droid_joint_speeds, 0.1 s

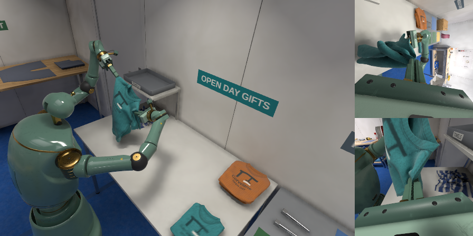R joints 114 42 -77 78 -49 87 -98, 576 -97 286, -20 93 -29, 96 25 11, 3. L joints 128 6 -20 62 145 -144 -65, 529 34 503, 16 -77 -62, -29 -64 71, 2. Torso joints 154. Base. Camera 46 -1057 997, 56 61 -56, 76 -64 5

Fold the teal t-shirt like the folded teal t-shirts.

[0.35, 0.34, -0.11, 0.28, -0.19, -0.14, 0.31, 1.00, -0.09, 0.06, 0.03, 0.40, -0.32, 0.04, 0.04, 0.97, 0.002, 0.000, 0.000, 0.00]
